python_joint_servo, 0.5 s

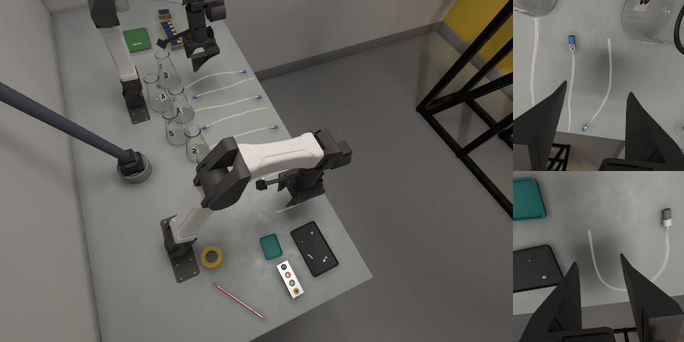R joints -1 30 76 79 90 -2, 399 -304 86, -8 0 -100, -2 100 0, 52. L joints 1 3 100 76 90 2, 306 297 126, 1 0 -100, -2 100 0, 75. Camera 171 -529 830, 22 40 -89, 92 -40 5
right.servo_j([-0.010, 0.516, 1.330, 1.375, 1.569, -0.032])
right.gripper.move(0.052)
left.servo_j([0.011, 0.061, 1.742, 1.333, 1.575, 0.031])
left.gripper.move(0.075)

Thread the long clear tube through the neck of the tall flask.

right.servo_j([-0.067, 0.531, 1.439, 1.244, 1.569, -0.064])
right.gripper.move(0.041)
